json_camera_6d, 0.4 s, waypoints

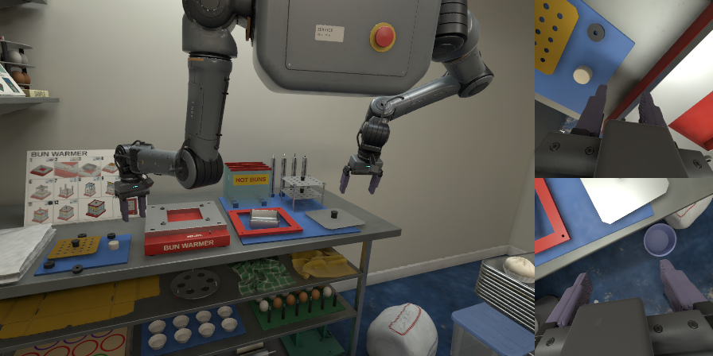R 308 38 990, -9 82 56, 99 3 12, 94. L -451 127 977, -5 97 25, 68 -15 71, 46. Base. Camera 482, 5 -97 -25
{"right": {"position": [0.308, 0.038, 0.990], "rotation": [-0.085, -0.565, 0.821, 0.992, 0.025, 0.120], "gripper": 0.094}, "left": {"position": [-0.451, 0.127, 0.977], "rotation": [-0.727, -0.205, 0.655, 0.685, -0.150, 0.713], "gripper": 0.046}, "base": [0.000, 0.000, 0.000]}

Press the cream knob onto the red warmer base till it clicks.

{"right": {"position": [0.308, 0.038, 0.991], "rotation": [-0.085, -0.565, 0.821, 0.992, 0.025, 0.120], "gripper": 0.094}, "left": {"position": [-0.495, 0.158, 0.923], "rotation": [-0.765, -0.195, 0.613, 0.642, -0.156, 0.751], "gripper": 0.046}, "base": [0.000, 0.000, 0.000]}
